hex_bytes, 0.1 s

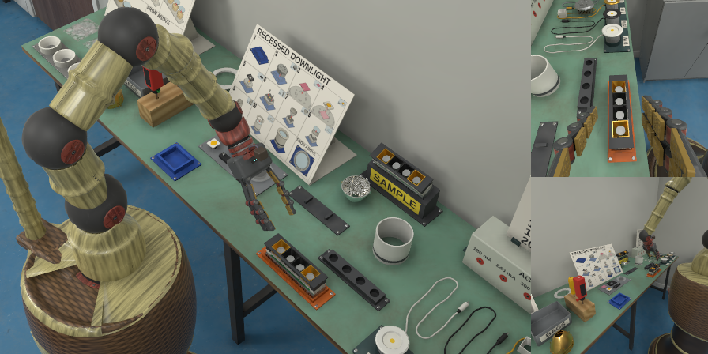R 19 1307 1054, 45 72 -53, -75 -1 -66, 64. Base. Camera 2287, -1 74 67, 100 1 0

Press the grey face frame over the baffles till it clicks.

done
